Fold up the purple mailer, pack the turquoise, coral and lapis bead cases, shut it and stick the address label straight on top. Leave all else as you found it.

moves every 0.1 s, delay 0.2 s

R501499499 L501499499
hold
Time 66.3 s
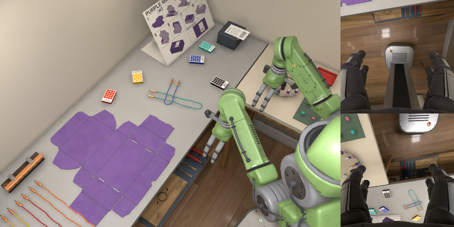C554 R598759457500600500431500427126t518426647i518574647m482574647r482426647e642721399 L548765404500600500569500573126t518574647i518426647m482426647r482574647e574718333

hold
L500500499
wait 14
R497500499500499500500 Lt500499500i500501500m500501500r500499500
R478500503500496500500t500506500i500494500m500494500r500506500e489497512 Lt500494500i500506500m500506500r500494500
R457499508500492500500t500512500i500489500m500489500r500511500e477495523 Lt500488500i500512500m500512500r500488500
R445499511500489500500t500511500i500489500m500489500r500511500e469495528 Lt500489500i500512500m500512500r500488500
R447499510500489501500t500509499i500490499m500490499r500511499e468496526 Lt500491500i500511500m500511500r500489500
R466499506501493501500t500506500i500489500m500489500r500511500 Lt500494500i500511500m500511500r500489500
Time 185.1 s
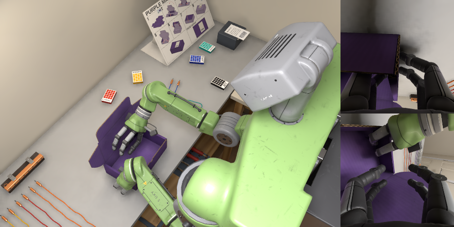C554 R458780410456567440464426443047t519468647i518532647m482531647r482468647e552746410 L455811388472593525446506416004t518510642i518489642m482490643r482509643e522753314

R524501528528479487500 L509500500500492500500
R522500530528476488500 L513500500500489500500
R520500533529474490500 L516500500500487499500m500525486
R518501535529472491500 L519500501500485499500
R514501535528473492500 L520500502500485500500
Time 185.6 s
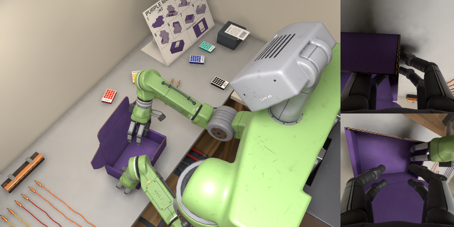C554 R471782426487595471479468407047t519468647i518532647m482532647r482468647e546740411 L458811388469593521456506410004t518510643i518490642m482490643r482509643e523753312

R506501525519477495500 L519500503500486500500
R499500515508482498500 L518500504500486500500
R495499508502487500500 L515500504500488499500
R496499505501490500500 L513499504500490500500
R498499502 L508499502500494500500
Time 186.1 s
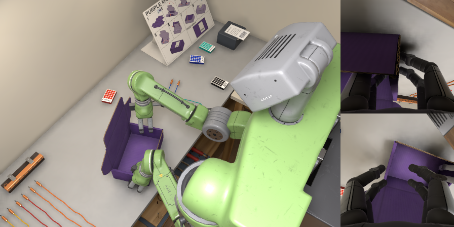C554 R475782440501600499517499401047t519468647i518532647m482532647r482468647e542741411 L468811389464593513481506402004t518510643i518490641m482490643r482509643e523752312

R500500500500498500500
hold
hold
hold
hold
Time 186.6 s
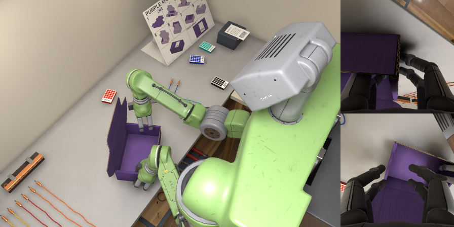C554 R474782441501600500524499403047t519468647i518532647m482532647r482468647e541741412 L470811390464593510487506401004t518510643i518490641m482490643r482509643e523751313

L501499500t500494498i500508497m500514494r500488495
L501498500t500499500i500501500m500501500r500499500
Lt500501500i500499500m500499500r500501500
Lt500501500i500499500m500499500r500501500
L501499499t500502499i500498499m500499499r500501499
Lt500502500i500498500m500498500r500502500
L501498500t500511501i500488502m500488501r500513501
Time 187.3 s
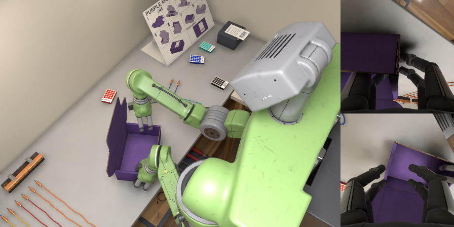C554 R473782441501600500524500403047t519468647i518532647m482532647r482468647e541741411 L470810390464593510487506401009t518512643i518487642m482487644r482512643e522751313

L501497500t500516503i500483504m500481503r500518503
L501497500t500515503
L501495499500500499500t500510502i500491502m500491501r500510502
L501481499500500496500i500496501m500497500
L500465499499500493500m500499500
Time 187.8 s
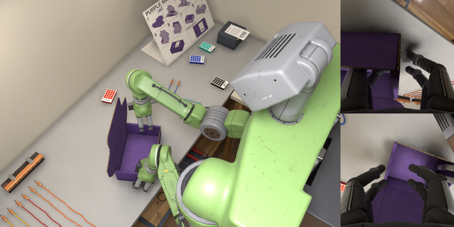C554 R473782441501600500524500403047t519468647i518532647m482532647r482468647e541741411 L470809390465593510487506401043t518529646i518471646m482469646r482529646e522751313

L499456499499501491500
L498455497499502490500t500501500i500499500r500501500
R501499500 L498460487500505489500
L497466474501510489500m500499500
L496475456502517488500
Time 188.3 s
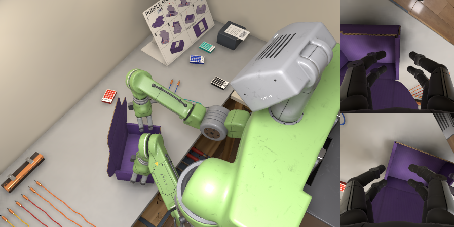C554 R473782441501600500524499403047t519468647i518532647m482532647r482468647e541741412 L470789388479597511485508401047t518532646i518469646m482469646r482531647e521745316

L495482446503521488500
L497490461502515492500
L499496484501507496500
hold
L500500500499500500500
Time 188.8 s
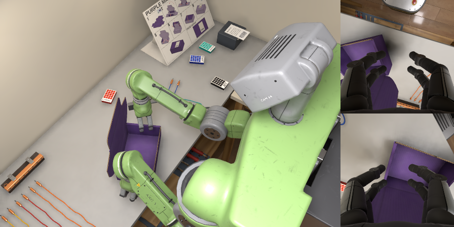C554 R474782441501600500524500403047t519468647i518532647m482532647r482468647e541741412 L469781371498598518463516409048t518532646i518468646m482468646r482532647e526741311

L501500500
hold
R502498498
hold
hold
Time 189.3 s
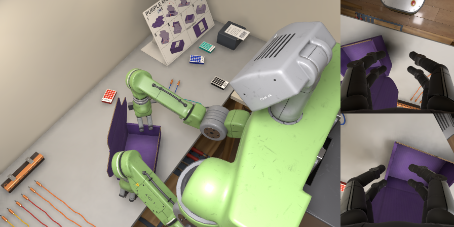C554 R474782441501600500524500403047t519468647i518532647m482532647r482468647e541741411 L469782371498599517463515408048t518532646i518468646m482468646r482532647e525741311

hold
R514499510501511503500
R527499521501523506500
R536499526501529508500
R536498526501529508500
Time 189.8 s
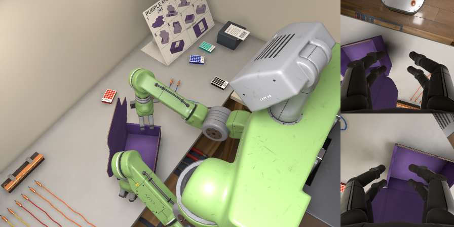C554 R478782445497600501509501400047t519468647i518532647m482532647r482468647e547743411 L469782371498599517463515408048t518532646i518468646m482468646r482532647e525741311

R535498526502529507500
R533499526502529507500
R533499525501528507500
R531499523501527506500
R520499515501517504500
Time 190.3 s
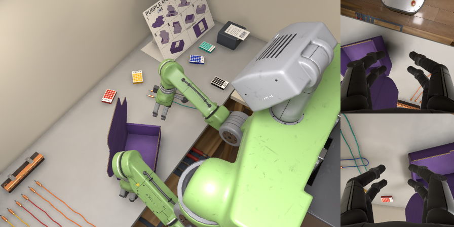C554 R496781459485599508458501409047t519468647i518532647m482532647r482468647e561747409 L469782371498599517463515408048t518532646i518468646m482468646r482532647e525741311

R508499506501507501500
R502500500
hold
B500499501
B500494506
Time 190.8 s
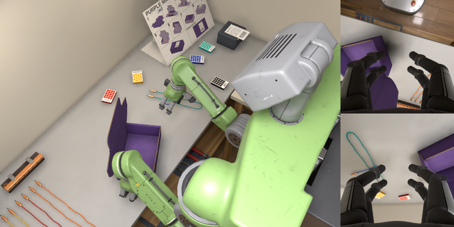C554 R501781463483598511444500417047t519468647i518532647m482532647r482468647e565748407 L469782371498599517463515408048t518532646i518468646m482468646r482532647e525741311

B499484517
B498472530
B498460543
B498451552
B498444560
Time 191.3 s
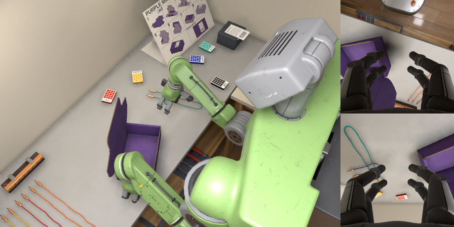C554 R497781464483598510451500413047t519468647i518532647m482532647r482468647e566748415 L473782371497599517470515406048t518532646i518468646m482468646r482532647e534741316

B498440564
B498437568
B499437568
B499440565
B499445559
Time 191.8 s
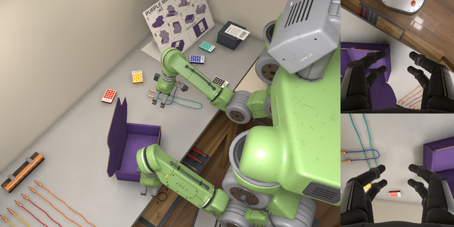C554 R489781472481598506472500404047t519468647i518532647m482532647r482468647e566748439 L486781376493599515492515401048t518532646i518468646m482468646r482532647e558741336

B498452551
B498461541
B498473530
B499485517
hold
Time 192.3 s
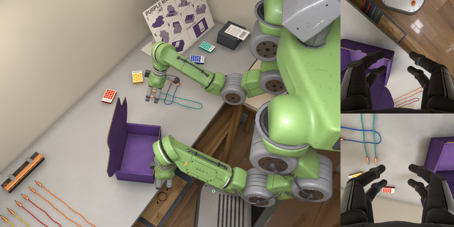C554 R480782477480598502489500401047t519468647i518532647m482532647r482468647e562748457 L494781381491599514509514401048t518532646i518468646m482468646r482532647e572741353

hold
hold
hold
hold
R505506513501505508500t500498500i500502500m500502500r500498500 L494497494497513502500t500502500i500497500m500497500r500503500
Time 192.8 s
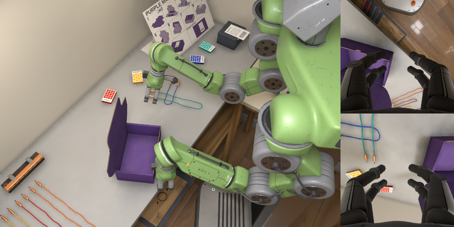C554 R479781476480598502490500401047t519468647i518532647m482532647r482468647e562748458 L494782380491599514510515402048t518532646i518468646m482468646r482532647e572741354

R505511525502509514500t500492500i500508500m500508500r500492500 L485496484495526504500t500508500i500492500m500492500r500508500
R489510533503507513500t500487500i500513500m500513500r500487500 L481496478494532505500t500513500i500486500m500487500r500514500
R466503535502504507500t500484500i500517500m500517500r500483500 L481496477494533505500t500514500i500486500m500486500r500514500
R453500536501502503500t500485500i500516500m500516500r500484500 L480496478493533505500
R449500535501501502500 L479496479493532505500
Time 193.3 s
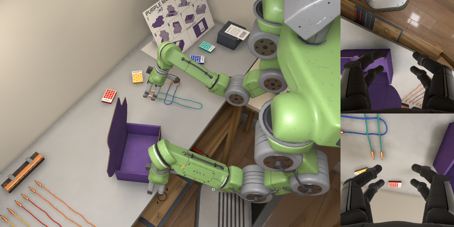C554 R474785489466594507481500402072t519456647i518543647m482543647r482457647e563752459 L488780373489599511469507405072t518544646i518456647m482457646r482544647e566743356

R447501528501502503500 L480496480493532506500
R445501518501503505500 L482495479494533506500
R443501508502503506500 L483495478494533505500
R441501503502503506500 L484495479494530505500
R439502501502503507500 L490497486496519504500
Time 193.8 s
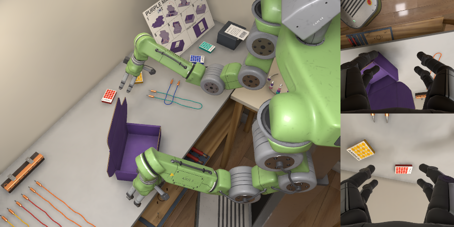C554 R446786501461592509477500403092t519446647i518554647m482554647r482446647e541746468 L477778362485599507422493438080t518548646i518452646m482452646r482548647e558746356

R443503500501503507500 L496499495498508502500
R464502500
R487499499501501502500
hold
hold
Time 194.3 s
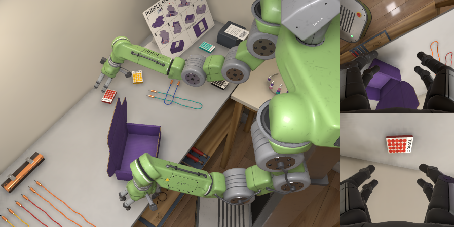C554 R424788502455589512473500404092t519446647i518554647m482554647r482446647e526738471 L474778359483598506413488453081t518548646i518452646m482452646r482548647e555747355

hold
hold
R499500499
R499500499
hold
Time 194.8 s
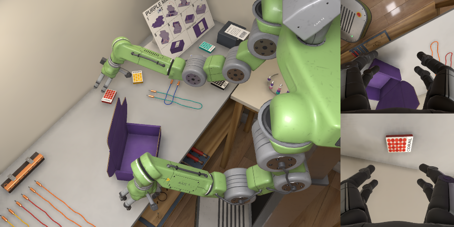C554 R424787502455588513473500404092t519446647i518554647m482554647r482446647e526738470 L474778359483598506413488453081t518548646i518452646m482452646r482548647e555747355

R501499499
hold
hold
R499515498
R498531496500499500500
R499540496
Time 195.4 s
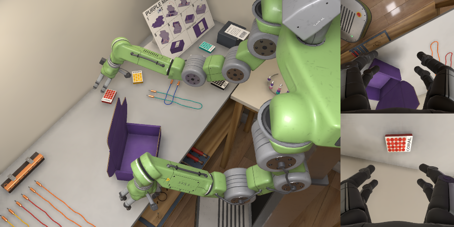C554 R423787502455588513473500404092t519446647i518554647m482554647r482446647e525738470 L474778359483598506413488453081t518548646i518452646m482452646r482548647e555747355

R500535498
R501530499
R501524500
R501519500
R502515500
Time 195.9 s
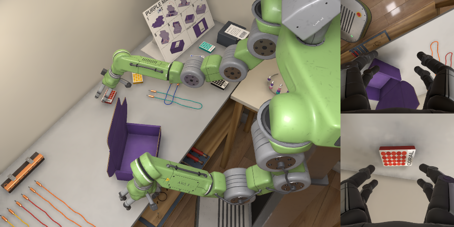C554 R422806501455588512474500403092t519446647i518554647m482554647r482446647e524739470 L474778359483598506413488453081t518548646i518452646m482452646r482548647e555747355

R502509499
hold
hold
hold
Rt500507500i500495500m500496500r500504500
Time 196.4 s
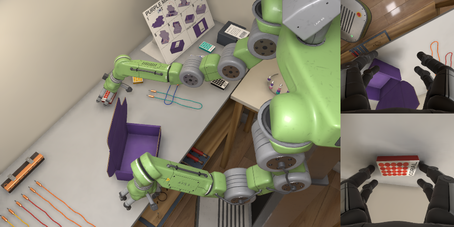C554 R423811501454588512474500403092t519446647i518554647m482554647r482446647e523739471 L474778359483598506413488453081t518548646i518452646m482452646r482548647e555747355

Rt500513500i500489500m500490500r500510500
Ri500488500m500489500r500510500
Ri500488500m500489500r500511500
Rt500505500i500488500m500490500r500511500
Rt500492500i500499500m500495500r500504500
Rm500495500r500505500
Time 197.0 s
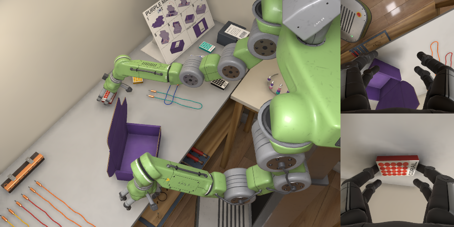C554 R422811500455588512474500403073t519457647i518546646m482542647r482458647e523739471 L474778359483598506413488453081t518548646i518452646m482452646r482548647e555747355

Rt500502500i500491500m500493499r500507499
Rt500515499i500480498m500482496r500518496
Rt500521498i500471496m500476494r500524494
Rt500518498
Rt500521497i500469494m500486496r500514496
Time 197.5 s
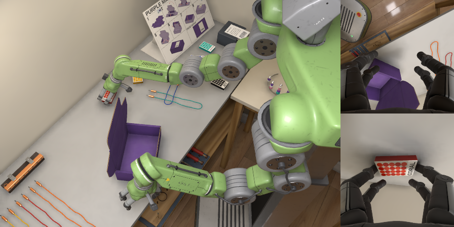C554 R422811500454588512474500403070t519456647i518542646m482526645r482473645e523739471 L474778359483598506413488453081t518548646i518452646m482452646r482548647e555747355

Rt500520497i500471495m500494499r500506499
Rt500517498i500474496m500501501r500500501
Rt500514499i500478497m500507503r500493503
Rt500510499i500482498m500510503r500490503
Rt500508499i500485499m500511503r500489503
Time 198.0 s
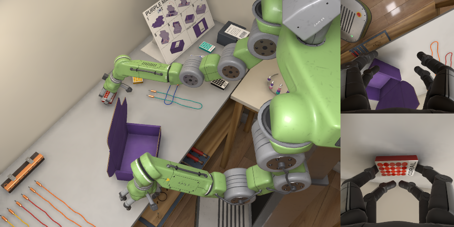C554 R422811500454588512474500403069t519457647i518542646m482511641r482489642e523739471 L474778359483598506413488453081t518548646i518452646m482452646r482548647e555747355

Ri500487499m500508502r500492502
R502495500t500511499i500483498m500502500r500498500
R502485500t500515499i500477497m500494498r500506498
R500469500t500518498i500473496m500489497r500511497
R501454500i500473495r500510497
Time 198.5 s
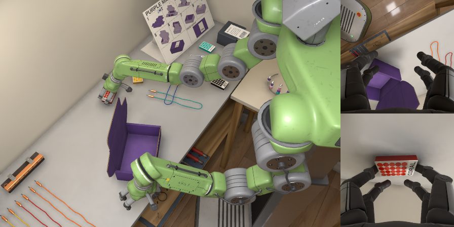C554 R423810500455588512474500403070t519456646i518542646m482522644r482478645e524740470 L474778359483598506413488453081t518548646i518452646m482452646r482548647e555747355

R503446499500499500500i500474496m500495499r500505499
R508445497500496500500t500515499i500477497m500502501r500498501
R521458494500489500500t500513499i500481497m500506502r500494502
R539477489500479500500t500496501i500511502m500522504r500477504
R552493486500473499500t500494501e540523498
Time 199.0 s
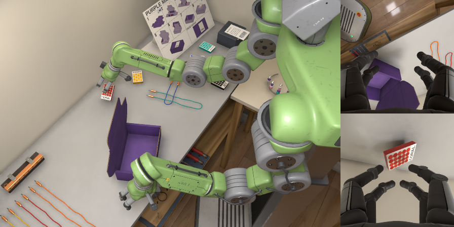C554 R424786500454588511478500403036t519470645i518522644m482514643r482486643e528739470 L474778359483598506413488453081t518548646i518452646m482452646r482548647e555747355

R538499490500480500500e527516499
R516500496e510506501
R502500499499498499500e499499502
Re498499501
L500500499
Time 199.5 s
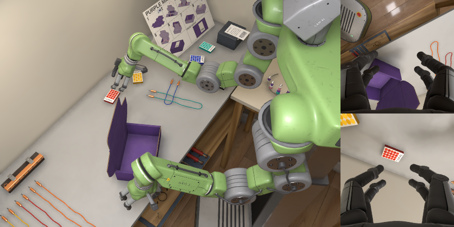C554 R440783495452588497506500400054t519465646i518535646m482534646r482465646e540746469 L474777359483598506413488453081t518548646i518452646m482452646r482548647e555747355

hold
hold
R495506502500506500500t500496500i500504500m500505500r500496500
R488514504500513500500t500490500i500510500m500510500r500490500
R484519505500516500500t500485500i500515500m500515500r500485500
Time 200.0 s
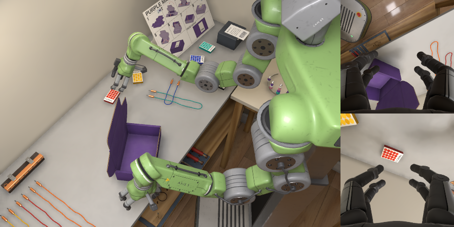C554 R440783495453588497506500400055t519465646i518535646m482535646r482464646e539745469 L474778359483598506413488453081t518548646i518452646m482452646r482548647e555747355

R484519506501516501500t500485500i500515500m500515500r500485500
R485518506501516501500
R486518505500516501500
R486518505500516500500t500499500
R487519505501515500500i500501500
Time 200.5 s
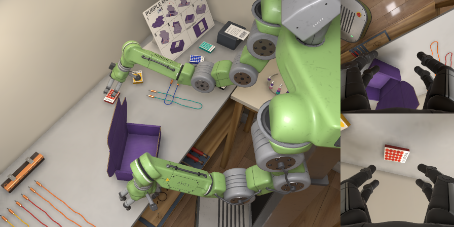C554 R432793499454588510479500402090t519446646i518552647m482552646r482447646e533744468 L474778359483598506413488453081t518548646i518452646m482452646r482548647e555747355

R491519503501510501500m500501500
R496520501500505501500
R500520500
R501518500
R502516500
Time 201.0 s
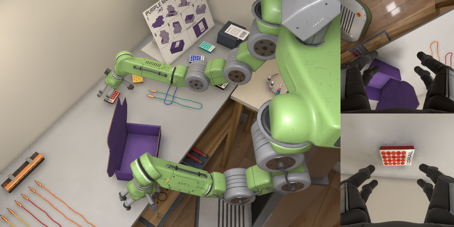C554 R426804501456588518461500408091t519446647i518554647m482554646r482446646e528743468 L474778359483598506413488453081t518548646i518452646m482452646r482548647e555747355

R501514500
R501508500
R501503499
hold
hold
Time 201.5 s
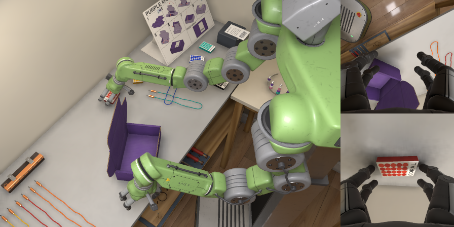C554 R427811501456588518461500408091t519446647i518553647m482554646r482446646e528743468 L474778359483598506413488453081t518548646i518452646m482452646r482548647e555747355

Rt500506500i500495500m500494500r500506500
Rt500512500i500489500m500488500r500512500
Rt500512500i500488500m500487500r500513500
Ri500488500m500488500r500512500
Rt500505500i500495500m500495500r500505500
Rt500494500i500498500m500499500r500501500
Rt500503500i500485499m500488499r500512499
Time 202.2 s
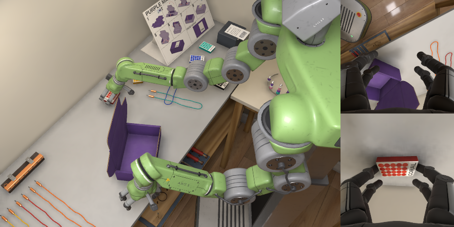C554 R427811500456588518461500408073t519456647i518545647m482540646r482461646e527743468 L474778359483598506413488453081t518548646i518452646m482452646r482548647e555747355

Rt500514499i500472496m500475495r500525495
Rt500526496i500461491m500465490r500535490
Ri500465491m500474491r500526491
Rt500526495i500465491m500487496r500513496
Rt500520497i500473494m500505503r500495503
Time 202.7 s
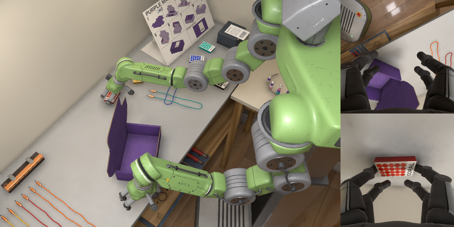C554 R427811500456588518461499408069t519455647i518540646m482512640r482488640e527743468 L474778359483598506413488453081t518548646i518452646m482452646r482548647e555747355

Rt500515499i500479497m500511506r500489506
Rt500511499i500483498m500514505r500486505
Rt500509500i500486499m500513504r500487504
Rt500508499i500488499m500510502r500490502
Rt500507500i500490500m500508502r500492502
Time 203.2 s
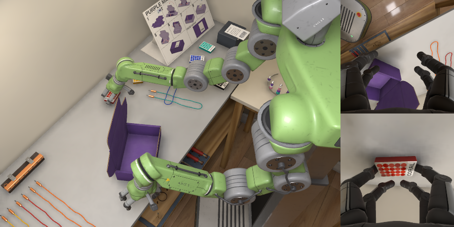C554 R427811501456588518461499408070t519455647i518541646m482518644r482482644e527743468 L474778359483598506413488453081t518548646i518452646m482452646r482548647e555747355

Rt500508499i500488499m500503500r500497500
Rt500512499i500484498m500497499r500503499
Rt500515499i500480497m500491498r500509498
Rt500516499i500478497m500491498r500509498
Rt500514499i500479497m500495499r500505499
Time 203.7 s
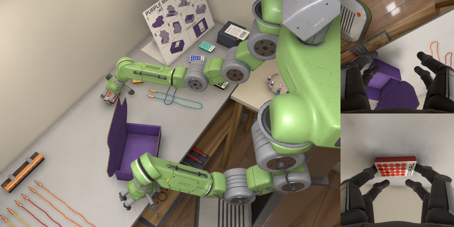C554 R427811501456588518461499408070t519455646i518541647m482524645r482476645e528743468 L474778359483598506413488453081t518548646i518452646m482452646r482548647e555747355

Rt500512499i500482498m500501500r500499500
R501499500t500508500i500487499m500507502r500493502
R501496500t500507500i500489499m500509502r500491502
R501493499t500506500i500491500m500508502r500492502
R500490499t500508499i500488499m500503500r500497500
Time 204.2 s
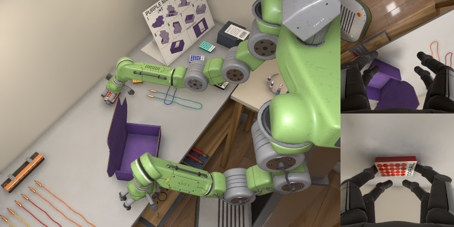C554 R427811501456588518461499408070t519455647i518541647m482522645r482479645e528743468 L474778359483598506413488453081t518548646i518452646m482452646r482548647e555747355

R501488500t500512499i500483498m500495499r500505499
R501486500t500516498i500477496m500489497r500511497
R500484500
R501484499t500513499i500479497m500496499r500504499
R501486500t500511500i500483498m500504501r500496501
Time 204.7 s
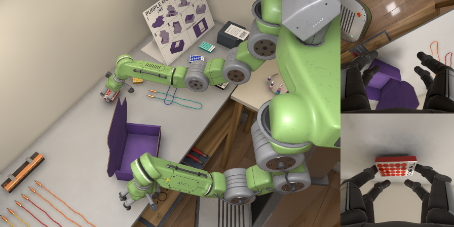C554 R427805501456588518461500408070t519456646i518541647m482520644r482481644e528743468 L474778359483598506413488453081t518548646i518452646m482452646r482548647e555747355

R501492500t500508500i500486498m500508502r500492502
Rt500507500i500488499m500509502r500491502
Rt500507500i500489499
Rt500509499i500486498m500501500r500499500
Rt500513499i500481497m500494498r500506498
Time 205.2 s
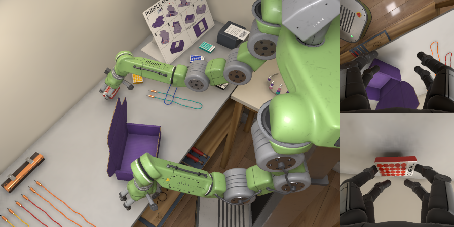C554 R427801501456588518461500408070t519455647i518541647m482525645r482475645e528743468 L474778359483598506413488453081t518548646i518452646m482452646r482548647e555747355

Rt500516498i500477496m500489497r500511497
R502498500m500491498r500509498
Rt500514499i500479497m500497500r500503500
Rt500511499i500482497m500503501r500497501
R501499500t500509500i500485498m500507502r500493502
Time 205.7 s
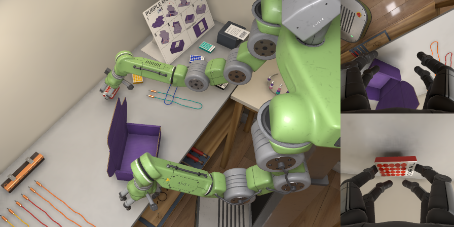C554 R427801501456588518461500408069t519456646i518541647m482517643r482483643e529743468 L474778359483598506413488453081t518548646i518452646m482452646r482548647e555747355

Rt500507500i500488499m500509502r500491502
R501496500t500506500i500490499m500509502r500491502
R501476500t500508500i500488499m500504501r500496501
R502456499t500512499i500484498m500496499r500504499
R509452497500495500500t500516498i500478496m500489497r500511497
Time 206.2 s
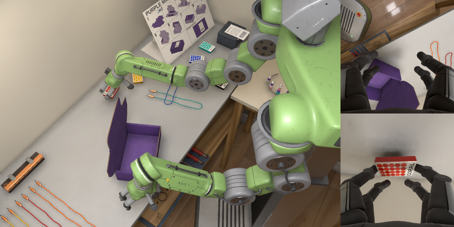C554 R427800501456588518461500408071t519455647i518541647m482526646r482474646e529742468 L474778359483598506413488453081t518548646i518452646m482452646r482548647e555747355

R519462494500489500500t500518498i500476495m500488496r500512496
R533479490500480499500t500515498i500477496m500494498r500506498
R544492486500472499500t500512499i500481497m500502501r500498501
R550500485500468500500t500510499i500485498m500507502r500493502
R552501484500467500500t500508500i500488499m500509503r500491503
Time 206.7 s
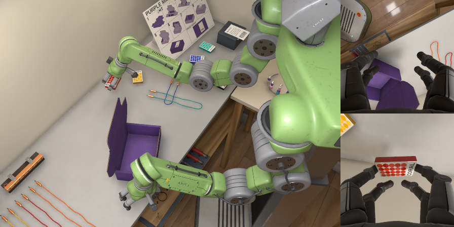C554 R436783498454588510480500402069t519455646i518541647m482516643r482484642e539745468 L474778359483598506413488453081t518548646i518452646m482452646r482548647e555747355

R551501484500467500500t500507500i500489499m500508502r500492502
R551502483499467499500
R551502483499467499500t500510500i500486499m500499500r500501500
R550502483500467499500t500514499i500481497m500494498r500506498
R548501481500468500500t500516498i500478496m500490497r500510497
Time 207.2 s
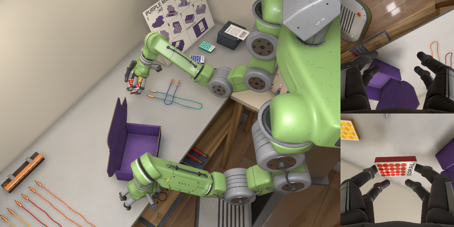C554 R462783489456588483536500407070t519455647i518541647m482526646r482474646e557750465 L474778359483598506413488453081t518548646i518452646m482452646r482548647e555747355

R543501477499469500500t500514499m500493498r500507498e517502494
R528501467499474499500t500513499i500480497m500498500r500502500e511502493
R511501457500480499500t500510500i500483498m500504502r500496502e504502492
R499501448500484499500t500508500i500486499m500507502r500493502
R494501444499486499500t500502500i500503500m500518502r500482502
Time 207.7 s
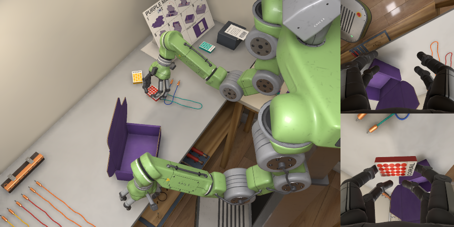C554 R481784476469588464576501436069t519456647i518541647m482518644r482482644e564752461 L474778359483598506413488453081t518548646i518452646m482452646r482548647e555747355

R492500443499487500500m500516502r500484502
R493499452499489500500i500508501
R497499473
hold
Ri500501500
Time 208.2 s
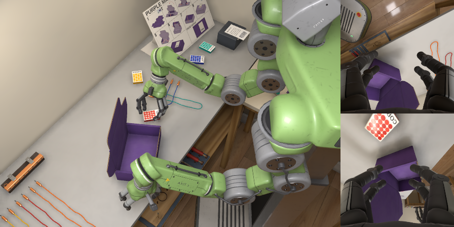C554 R478784450479589459589500454057t519463646i518536646m482536647r482464647e563752458 L474778359483598506413488453081t518548646i518452646m482452646r482548647e555747355

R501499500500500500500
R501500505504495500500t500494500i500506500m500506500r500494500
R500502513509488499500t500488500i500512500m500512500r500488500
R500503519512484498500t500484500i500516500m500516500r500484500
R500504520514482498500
